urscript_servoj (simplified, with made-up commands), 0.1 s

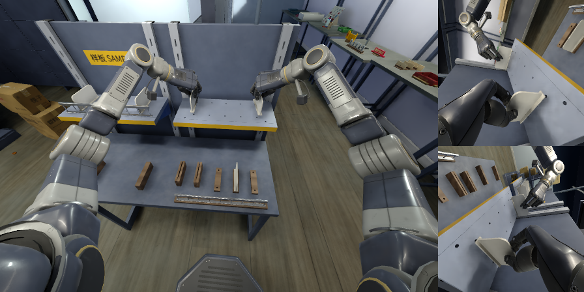R joints 23 86 -56 47 95 -70 -87, 712 -114 356, 58 8 -81, -5 100 6, 0, tips 15 38 124, 24 52 126, 6 54 125, -10 43 56, -22 42 51. L joints 29 84 -54 48 96 -71 -88, 710 167 354, 58 -7 -81, 0 100 -8, 0, tips 15 -37 124, 23 -51 126, 6 -53 125, -10 -42 56, -22 -42 51. Torso joints 545. Base. Camera 115 7 685, 67 6 -74, 8 -100 0
right: servoj([0.4029, 1.4988, -0.9748, 0.8211, 1.6500, -1.2185, -1.5126])
right: rq_move(255)
right: set_thumb([0.015, 0.038, 0.124])
right: set_index([0.024, 0.052, 0.126])
right: set_middle([0.006, 0.054, 0.125])
right: set_ring([-0.010, 0.043, 0.056])
right: set_little([-0.022, 0.042, 0.051])
left: servoj([0.5060, 1.4719, -0.9507, 0.8450, 1.6725, -1.2383, -1.5382])
left: rq_move(255)
left: set_thumb([0.015, -0.037, 0.124])
left: set_index([0.023, -0.051, 0.126])
left: set_middle([0.006, -0.053, 0.125])
left: set_ring([-0.010, -0.042, 0.056])
left: set_little([-0.022, -0.042, 0.051])
set_torso([0.545])
set_base([0.000, 0.000, 0.0000])

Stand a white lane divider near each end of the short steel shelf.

right: servoj([0.4166, 1.4815, -0.9746, 0.8527, 1.6377, -1.1887, -1.4809])
right: set_thumb([0.016, 0.049, 0.121])
right: set_index([0.022, 0.045, 0.123])
right: set_middle([0.006, 0.051, 0.123])
right: set_ring([-0.011, 0.043, 0.056])
right: set_little([-0.021, 0.042, 0.051])
left: servoj([0.5071, 1.4650, -0.9520, 0.8520, 1.6690, -1.2339, -1.5364])
left: set_thumb([0.016, -0.046, 0.121])
left: set_index([0.022, -0.046, 0.124])
left: set_middle([0.006, -0.049, 0.123])
left: set_ring([-0.011, -0.042, 0.057])
